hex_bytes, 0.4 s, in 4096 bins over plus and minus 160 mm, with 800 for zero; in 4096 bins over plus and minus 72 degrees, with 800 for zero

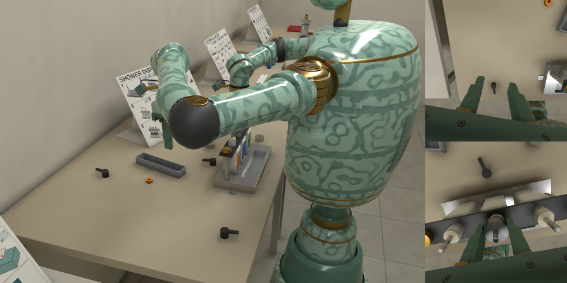R 86 568 1242, -1 100 0, 30 0 95, 35. L -99 460 921, 0 100 0, 52 0 86, 39. Base. Camera 730, 0 45 89, 100 0 0

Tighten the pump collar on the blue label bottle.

804808807807809D00C73800800800800800800A4F800800800
